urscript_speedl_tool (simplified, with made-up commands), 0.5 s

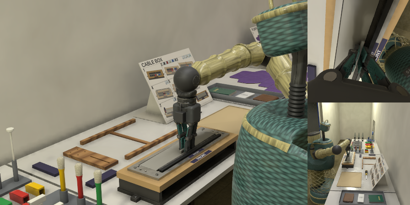R 102 600 1412, 1 100 0, 80 -1 -61, 7. Base. Camera 698, -1 30 95, 100 2 0

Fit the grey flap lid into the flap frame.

speedl(in_tool([-0.002, -0.001, 0.001, 0.00, 0.00, 0.00]), a=5)
rq_move(255)
set_base([0.000, 0.000, 0.000])
